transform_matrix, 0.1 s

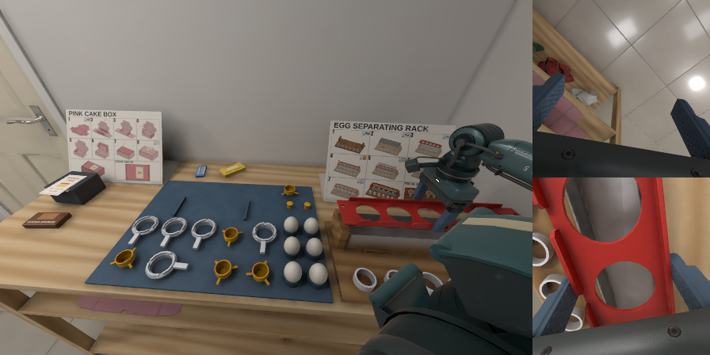R 205 -595 134, 0 0 -100, 82 -57 0, 90. L 314 474 208, 0 0 -100, 0 100 0, 110. Base. Head -31 35. Camera 105 -45 509, 70 -41 -58, -51 -86 0
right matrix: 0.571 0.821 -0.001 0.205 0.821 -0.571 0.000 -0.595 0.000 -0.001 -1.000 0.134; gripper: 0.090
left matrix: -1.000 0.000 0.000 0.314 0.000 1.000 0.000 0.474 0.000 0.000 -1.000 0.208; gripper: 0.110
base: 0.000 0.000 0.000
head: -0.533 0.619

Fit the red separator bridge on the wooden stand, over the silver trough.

right matrix: 0.571 0.821 -0.001 0.206 0.821 -0.571 -0.001 -0.596 -0.002 0.000 -1.000 0.126; gripper: 0.078
left matrix: -1.000 0.000 0.000 0.314 0.000 1.000 0.000 0.474 0.000 0.000 -1.000 0.207
